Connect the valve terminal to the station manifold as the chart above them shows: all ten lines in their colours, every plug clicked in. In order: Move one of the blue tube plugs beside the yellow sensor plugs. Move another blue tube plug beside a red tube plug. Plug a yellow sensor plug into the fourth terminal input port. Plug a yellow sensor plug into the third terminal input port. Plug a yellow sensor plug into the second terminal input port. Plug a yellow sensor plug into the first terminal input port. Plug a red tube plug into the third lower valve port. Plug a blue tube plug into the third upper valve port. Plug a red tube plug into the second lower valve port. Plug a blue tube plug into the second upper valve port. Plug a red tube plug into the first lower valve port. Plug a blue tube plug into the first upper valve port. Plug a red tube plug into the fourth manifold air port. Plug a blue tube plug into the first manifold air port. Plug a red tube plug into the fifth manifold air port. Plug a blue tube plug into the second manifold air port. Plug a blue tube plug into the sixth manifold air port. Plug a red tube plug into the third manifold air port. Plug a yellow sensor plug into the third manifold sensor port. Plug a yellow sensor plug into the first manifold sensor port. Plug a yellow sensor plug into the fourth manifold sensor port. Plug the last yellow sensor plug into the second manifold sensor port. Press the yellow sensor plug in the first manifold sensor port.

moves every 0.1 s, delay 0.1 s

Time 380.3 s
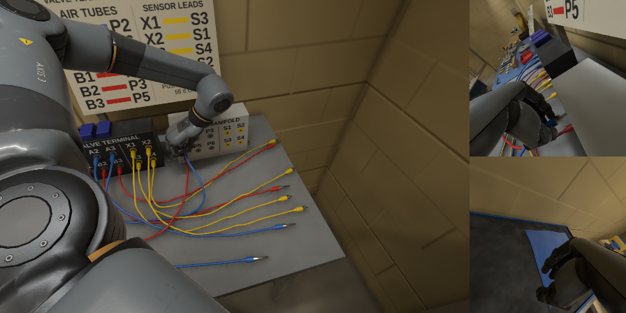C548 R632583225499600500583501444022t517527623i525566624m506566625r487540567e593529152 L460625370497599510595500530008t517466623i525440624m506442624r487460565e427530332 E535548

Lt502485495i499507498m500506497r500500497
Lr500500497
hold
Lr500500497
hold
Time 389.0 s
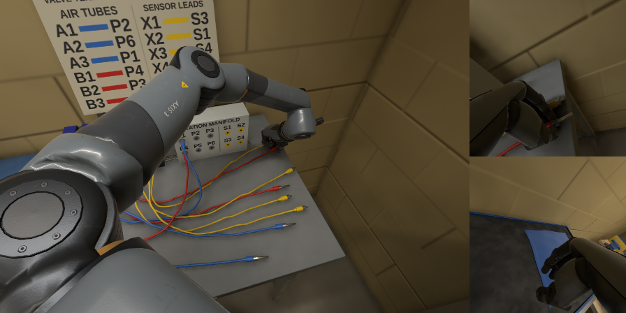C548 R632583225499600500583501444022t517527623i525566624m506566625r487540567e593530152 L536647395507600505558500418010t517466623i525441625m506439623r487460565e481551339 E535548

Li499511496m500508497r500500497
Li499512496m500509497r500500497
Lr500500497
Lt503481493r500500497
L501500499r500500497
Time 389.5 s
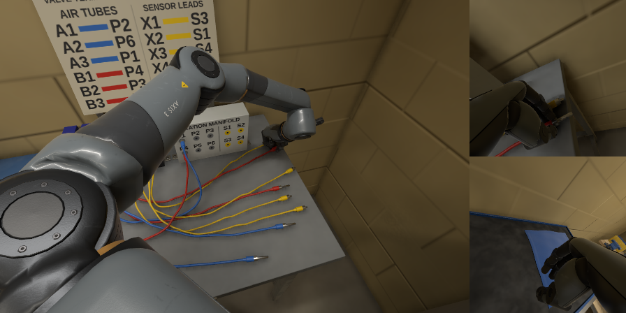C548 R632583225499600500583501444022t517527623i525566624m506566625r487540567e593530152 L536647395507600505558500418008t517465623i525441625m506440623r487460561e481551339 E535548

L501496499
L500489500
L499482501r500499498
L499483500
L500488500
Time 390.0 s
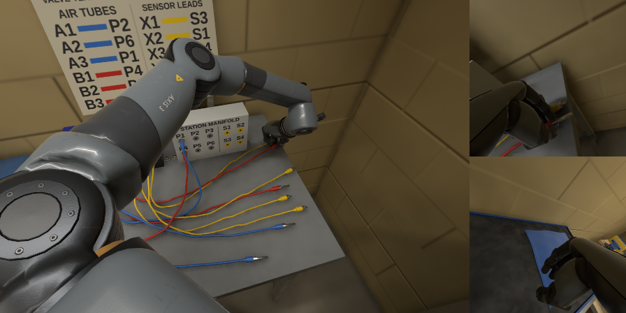C548 R632583225499600500583501444022t517527623i525566624m506566625r487540567e593529152 L536642395508600505558500418008t517465623i525442625m506440624r487459557e479547340 E535548

Lr500498499
L500499501
hold
hold
L500498492500497500500
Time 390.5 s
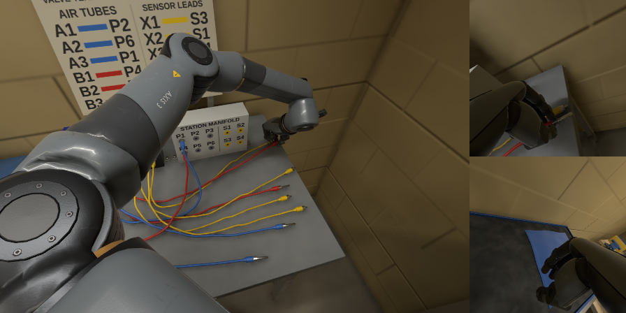C548 R632583225499600499583501444022t517527623i525566624m506566625r487540567e593529152 L536640395508600505558499418008t517465623i525442625m506440624r486457556e479546340 E535548

L501495484501494500500
L502492473502491499500
L501489462502487498500
L497485456503484498500
L493483454503484497500
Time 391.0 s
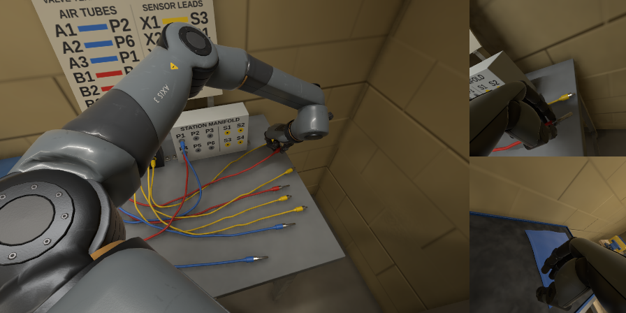C548 R632583225499600499583501444022t517527623i525566624m506566625r487540567e593529152 L536636379509599510572500431008t517465623i525442625m506440624r486457556e479541340 E535548

L487482455503483496500
L482481457503483496500
L477481460503483496500
L473482462503483496500e484485500
L468484465502482497500e480486500
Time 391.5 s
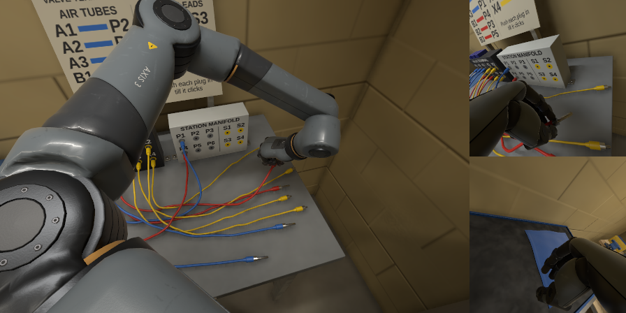C548 R632583225499600499583501444022t517527623i525566624m506566625r487540567e593529152 L526626357513597520590497456008t517465623i525442625m506440624r486457556e471532340 E535548

L463486469502482498500e476489500
L459490474501482498500e471493500
L455494479500482499500e468494499
L452500487498482500500
L453505494497483501500
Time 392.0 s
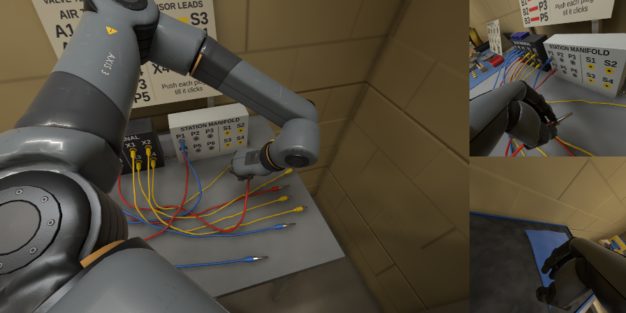C548 R632583225499600500583501444022t517527623i525566624m506566625r487540567e593529152 L504621345509596526599494487008t517465623i525442625m506440624r486457556e455528340 E535548

L456511502495483503500
L460515508493484504500
L465519514491485505500
L470521518491486505500
L474522521492486504500
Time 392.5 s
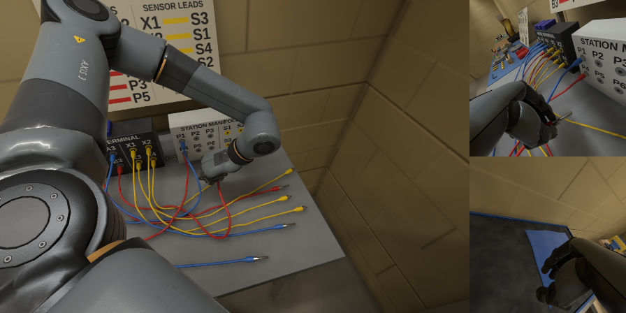C548 R632583225499600500583501444022t517527623i525566624m506566625r487540567e593530152 L483630349496599514599501517008t517465623i525441625m506440624r486457556e443533339 E535548

L478522521493487504500
L484517517495491503500
L490511511498494501500t502479492i499513495m500509496
L495505505
L498502502500499500500
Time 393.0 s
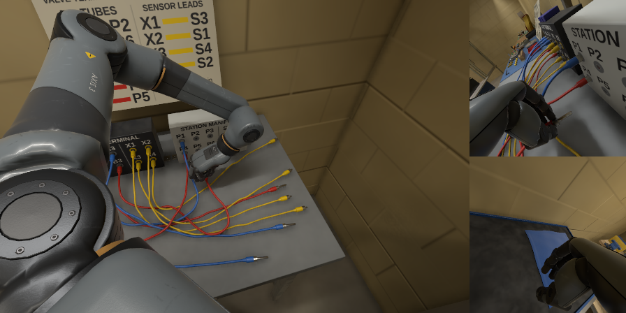C548 R632583225499600500583501444022t517527623i525566624m506566625r487540567e593529152 L475638356491599505595507532007t517465623i525442625m506441624r486457556e442538339 E535548

hold
hold
hold
hold
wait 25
L499500503500501500500
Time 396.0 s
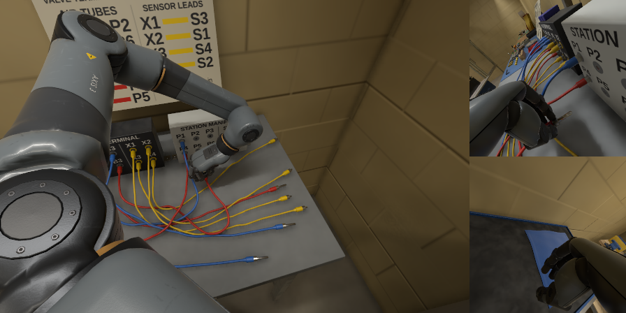C548 R632583225499600500583501444022t517527623i525566624m506566625r487540567e593529152 L475638357491599505594507532007t517465623i525442625m506441624r486457556e442538340 E535548

L497499508
L495499515501502500500
L493499520501503500500
L493500523501503500500e502496500
L493500523501503500500
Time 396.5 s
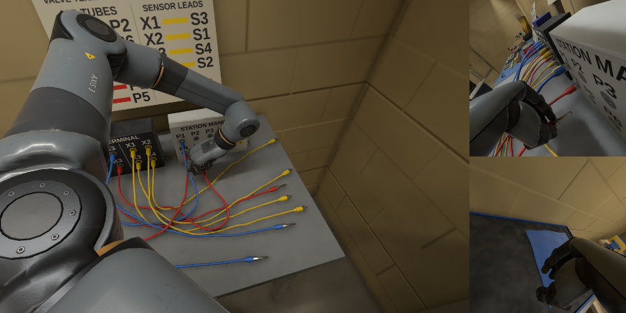C548 R632583225499600500583501444022t517527623i525566624m506566625r487540567e593529152 L473638365491599507596507529007t517465623i525442625m506441624r486457556e443538340 E535548

L494499520
L495499516501502500500
L496500512
L497500508
L499500504
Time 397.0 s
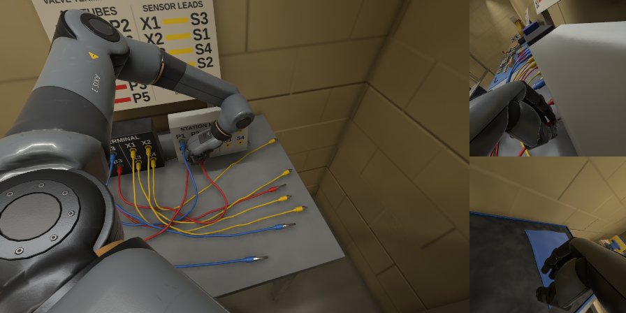C548 R632583225499600500583501444022t517527623i525566624m506566625r487540567e593529152 L470638373491599508596507526007t517465623i525442625m506441624r486457556e443538340 E535548

L499500502
hold
hold
hold
L499500504
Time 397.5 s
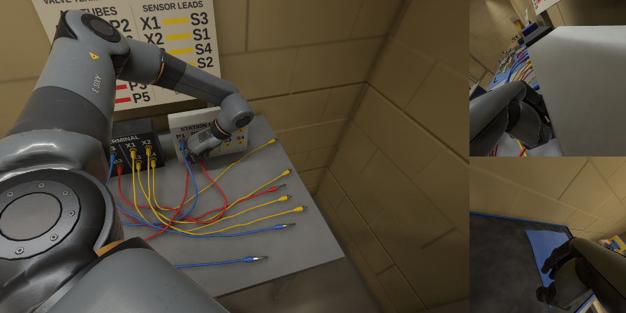C548 R632583225499600500583501444022t517527623i525566624m506566625r487540567e593529152 L470638373491599508596507526007t517465623i525442625m506441624r486457556e443538340 E535548

L498500507t501485495i499508497m500505498r500501502
Lt500497499i500500499m500499500r500501505
L499500502500500500500t500505501i501494500m500495501r500503508
L501502497500498500500t500507501i501494500m500494501r500502507
L503503493501496500500i501494500m500494501r500501505
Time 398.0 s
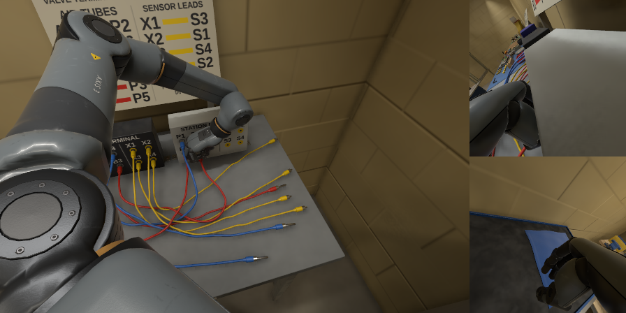C548 R632583225499600500583501444022t517527623i525566624m506566625r487540567e593529152 L470638375491599508596507528015t517469624i525437625m506437624r487460564e444539340 E535548

L503503494t500504500i500498500r500500503
Lt500501500
hold
L500499499
Lm500500499
Lt500495500i500503500m500503500
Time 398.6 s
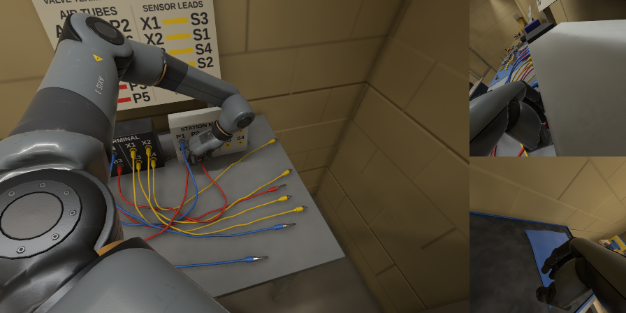C548 R632583225499600500583501444022t517527623i525566624m506566625r487540567e593529152 L471638373490599509595507530021t517472624i525435625m506434625r487460567e444539340 E535548

L500500500t500493500i500505500m500505500
Li499505500m500505500
Lt500494500i499506500m500506500
Lt500499500i500501500m500506500
Lt500499499m500505500
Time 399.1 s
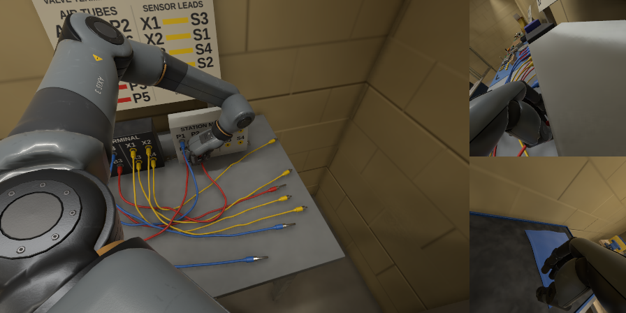C548 R632583225499600500583501444022t517527623i525566624m506566625r487540567e593529152 L471638373490599509595507530010t517466625i525439626m506441625r487460567e444539340 E535548

Lt500497499i500503499m500501499
Lt501488497i499508498m500504498r500500499
Lt502480494i499511497m500507496r500500497
Lt503474490i499514495m500511495
Lr500500497
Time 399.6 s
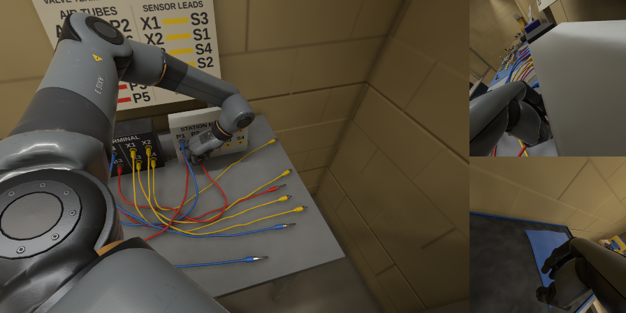C548 R632583225499600500583501444022t517527623i525566624m506566625r487540567e593529152 L471638373490599509595507530007t517465624i525440625m506442625r487460564e444539340 E535548

Lr500500497
Lm500510495r500500497
Lr500500497
hold
Lr500499497
hold
L499500503
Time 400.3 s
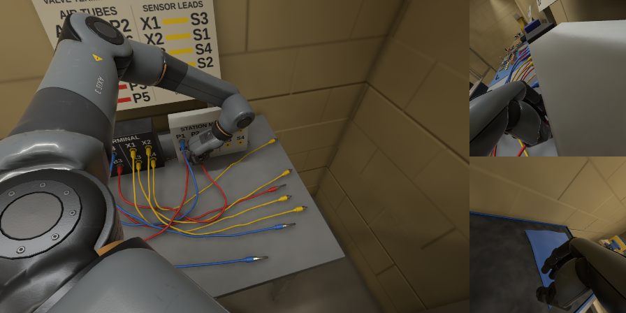C548 R632583225499600500583501444022t517527623i525566624m506566625r487540567e593529152 L471638373490599509595507530007t517464624i525440625m506442624r487459559e444539340 E535548

L499500505r500499498
L498500508
L497500511
L497500513
L497500514
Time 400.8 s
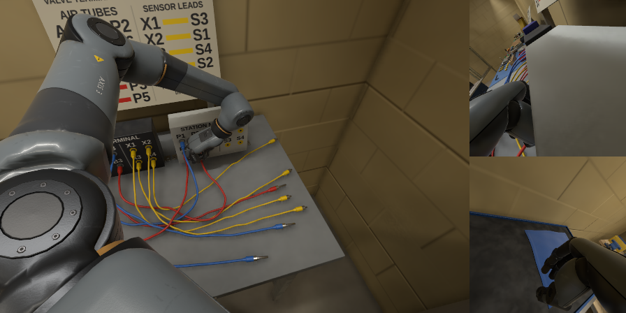C548 R632583225499600500583501444022t517527623i525566624m506566625r487540567e593530152 L470638376490599508595507530007t516464624i525440625m506442625r487458556e445540341 E535548

L497501515
L497501513
L498501510
hold
L499500505
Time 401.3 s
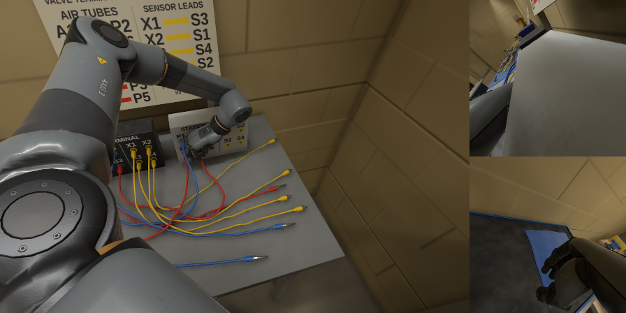C548 R632583225499600500583501444022t517527623i525566624m506566625r487540567e593530153 L469638379490599508595507530007t515464624i525440625m506442625r487458556e445541341 E535548

L500500503
L501501500
L501500498
L501500498
L501500498
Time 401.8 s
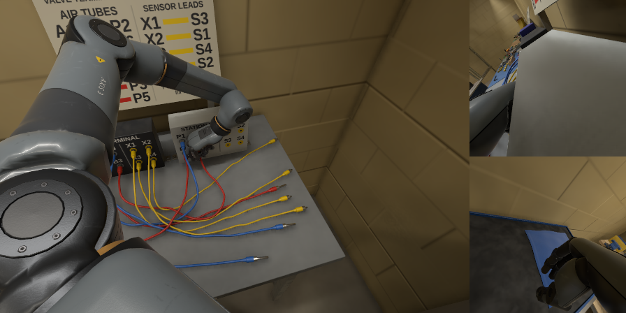C548 R632583225499600499583501444022t517527623i525566624m506566625r487540567e593529152 L470638377490599509595507530007t516464624i525440625m506442625r487458556e445540340 E535548

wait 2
R500499499 L501501498
R500495499e500495500 Le503498501
R500490500e500490500 Le505495502
R500486500e500485500 Le506494502
R501485499e500484500 Le506494502
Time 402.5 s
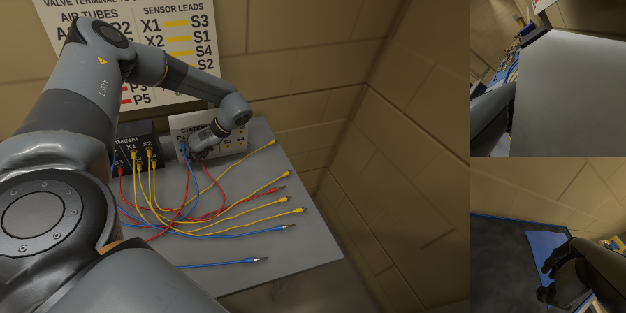C548 R632583225499600500583501444022t517527623i525566624m506566625r487540567e593529152 L470641377490599509595507530007t516464624i525440625m506442625r487458556e446541341 E535548

R501485499e500484500 Le506494502
R500487499e500486500 Le505495501
R500490500e500490499 L501500498
R500495500e500495499
hold
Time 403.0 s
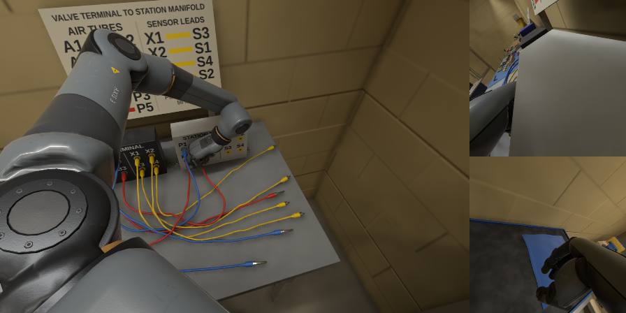C548 R632583225499600500583501444022t517527623i525566624m506566625r487540567e593529152 L470648377490599509595507530007t516464624i525440625m506442625r487458556e448545341 E535548

hold
Lr500499500
Lt502482493i499510496m500507496r500500501
Lt501495497i500502498m500500498r500501505
Lt501506500i500496500m500494500r500500507
L501500498t500509500i501495499m500493500r500500507
Lt500509501i500495500m500493501r500501506
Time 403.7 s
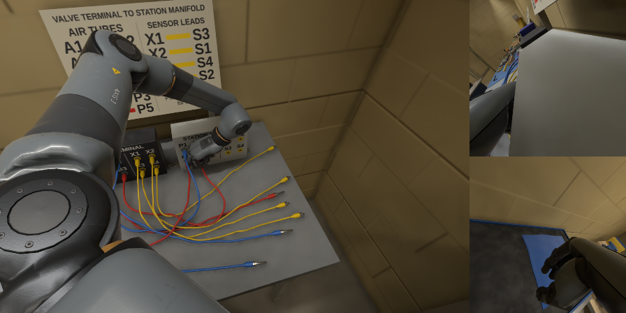C548 R632583225499600500583501444022t517527623i525566624m506566625r487540567e593529152 L470648377490599509595507530012t517466623i525437625m506438624r487458562e448545341 E535548

Lm500496501
Lt500501500i500499500m500499500
hold
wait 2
L500500499
hold
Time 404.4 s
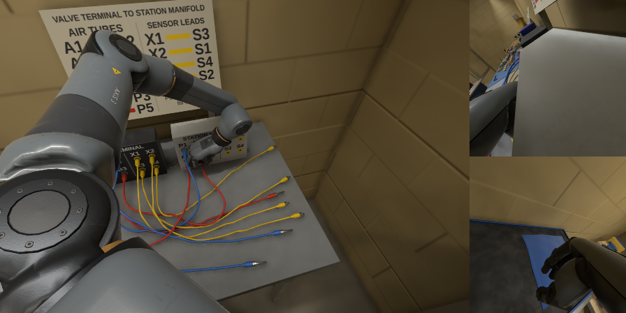C548 R632583225499600500583501444022t517527623i525566624m506566625r487540567e593529152 L470648377490599509595507530022t517473624i525434624m506434624r487460566e448545341 E535548

L500500500499500499500
L500500500
hold
L500500499
hold
L500499499
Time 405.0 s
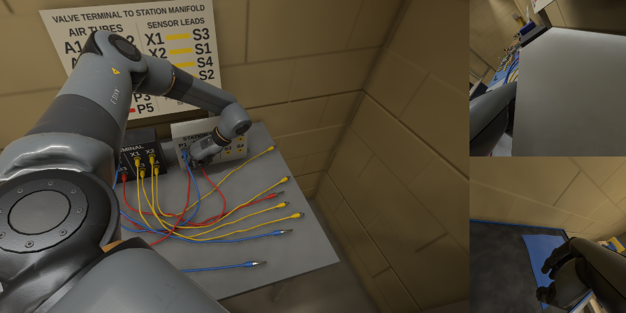C548 R632583225499600500583501444022t517527623i525566624m506566625r487540567e593529152 L470648377491599508595506530022t517473624i525434624m506434624r487460566e448545341 E535548

hold
hold
L501496498
L502492495
L504487489500502500500
L506484483500505500500m500500501
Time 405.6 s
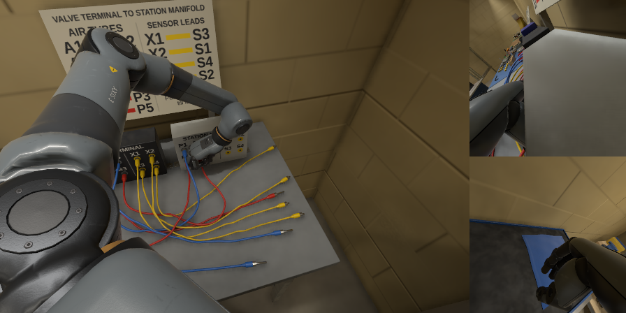C548 R632583225499600499583501444022t517527623i525566624m506566625r487540567e593529152 L471647376491599508595506530022t517473624i525434624m506434624r487460566e447544341 E535548

L507484477500509500500m500499501
L509487473500514500500
L510490470499517500500
L512493469499518500500
L513495469499518500500
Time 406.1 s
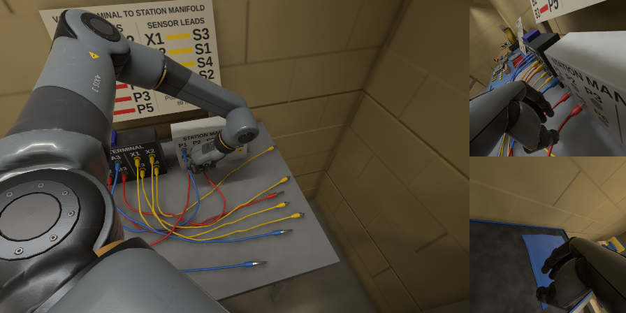C548 R632583225499600500583501444022t517527623i525566624m506566625r487540567e593529152 L476640362494599509600505506022t517473624i525434624m506434625r487460567e443536340 E535548

L513496469499519499500
L513497469499519499500m500500499
L513498469500518500500e511494501
L514498469500518500500
L515499469499519499500
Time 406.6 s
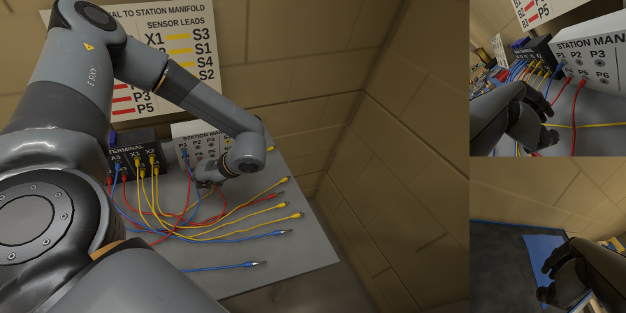C548 R632583225499600499583501444022t517527623i525566624m506566625r487540567e593529152 L482638347498600510597504475022t517472624i525434624m506434624r487460567e445533339 E535548

L514500469499519499500
L514501469499518499500
L514501469499518500500
L514501469499519500500
L515502469499519499500
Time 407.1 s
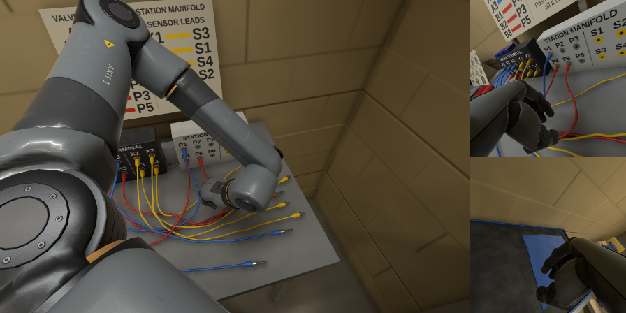C548 R632582225499600499583501444022t517527623i525566624m506566625r487540567e593530152 L491638328502600508580503440022t517472624i525434624m506434624r487460567e457534341 E535548

L515503469499519499500
L515504470499519499500
L514504470499518499500
L514505469499518499500
L515506470500519499500
